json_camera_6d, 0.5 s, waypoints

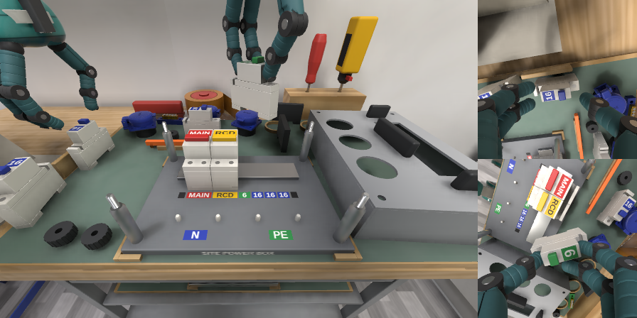R 26 -122 233, 1 80 60, -51 -52 69, 28, tips 0 -23 145, 12 31 147, -12 12 143. L -270 -79 288, 0 80 60, 22 -59 78, 54, tips 0 36 145, 12 -35 147, -12 -35 147. Base. Head 0 37. Camera 215, 0 -80 -60
{"right": {"position": [0.026, -0.122, 0.233], "rotation": [-0.862, 0.309, -0.401, -0.506, -0.518, 0.690], "gripper": 0.028, "thumb": [0.000, -0.023, 0.145], "index": [0.012, 0.031, 0.147], "middle": [-0.012, 0.012, 0.143]}, "left": {"position": [-0.270, -0.079, 0.288], "rotation": [-0.976, -0.128, 0.174, 0.216, -0.586, 0.781], "gripper": 0.054, "thumb": [0.000, 0.036, 0.145], "index": [0.012, -0.035, 0.147], "middle": [-0.012, -0.035, 0.147]}, "base": [0.000, 0.000, 0.000], "head": [-0.002, 0.648]}

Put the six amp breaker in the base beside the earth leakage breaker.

{"right": {"position": [0.022, -0.079, 0.211], "rotation": [-0.987, -0.092, 0.134, 0.163, -0.596, 0.787], "gripper": 0.013, "thumb": [0.000, -0.009, 0.140], "index": [0.012, 0.009, 0.142], "middle": [-0.012, 0.012, 0.143]}, "left": {"position": [-0.270, -0.080, 0.288], "rotation": [-0.976, -0.129, 0.174, 0.216, -0.587, 0.780], "gripper": 0.054, "thumb": [0.000, 0.036, 0.146], "index": [0.012, -0.035, 0.147], "middle": [-0.012, -0.035, 0.147]}, "base": [0.000, 0.000, 0.000], "head": [-0.002, 0.646]}
